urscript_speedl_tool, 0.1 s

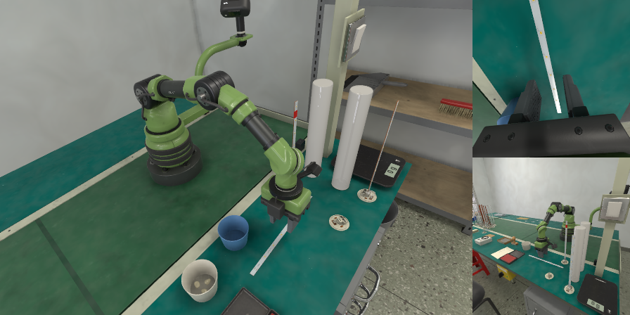R 66 505 381, 0 100 0, 78 0 -63, 35. Camera 1313, -6 63 78, 100 9 0

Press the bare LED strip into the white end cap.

speedl(in_tool([-0.007, -0.013, 0.099, 0.00, 0.00, 0.00]), a=5)
rq_move(181)
